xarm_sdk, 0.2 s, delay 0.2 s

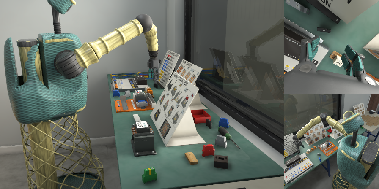R 787 172 101, -1 0 -100, 1 -100 0, 76. Base. Camera -171 -1756 565, 39 88 -27, 91 -41 -3
arm.set_servo_cartesian([787.2, 172.2, 100.8, 179.9, 0.8, 0.3])
arm.set_gripper_position(579)
base.move(0.0, 0.0, 0.0)

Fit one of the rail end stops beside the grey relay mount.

arm.set_servo_cartesian([801.1, 209.3, 76.5, 179.8, 0.3, 6.7])
